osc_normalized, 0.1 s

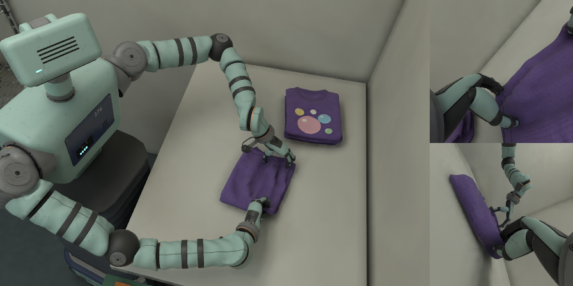R 601 102 32, 29 62 -73, -23 79 57, 6, tips 14 33 103, 17 51 105, 3 53 105. L 574 281 34, 2 0 -100, -98 -20 -2, 60, tips 13 -3 105, 18 -75 105, 3 -75 105. Base. Camera 695 -429 1018, -27 55 -79, 90 44 0

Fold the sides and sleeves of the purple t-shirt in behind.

[0.000, 0.000, 0.000, 0.000, 0.000, 0.000, 1.00, 0.000, 0.000, 0.000, 0.000, 0.000, 0.000, 0.000, 0.000, 0.000, -0.001, 0.001, -0.019, 0.002, -0.004, 0.000, -0.49, 0.000, 0.000, 0.000, 0.000, 0.000, 0.000, 0.000, 0.000, 0.000, 0.000, 0.000, 0.000]
